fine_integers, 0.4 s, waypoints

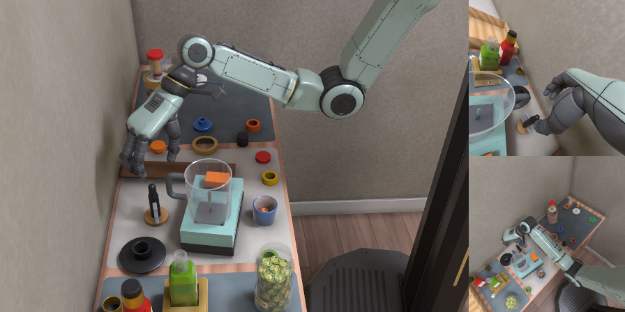R 638 207 185, 6 7 -100, 66 74 9, 65, tips 20 15 149, 30 98 150, 8 100 150, -13 48 80. Base. Camera 337 1094 967, 11 -76 -64, -99 -13 -1
63812,20658,18536,11051,29077,1271,6481,1969,1505,14913,3046,9792,15019,847,9998,15015,-1348,4811,7961,0,0,0

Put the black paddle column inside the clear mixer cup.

65920,19960,14764,12996,28040,1523,5114,1970,2071,14864,3046,9109,15018,845,9049,14967,-1347,4810,7971,10,0,-4
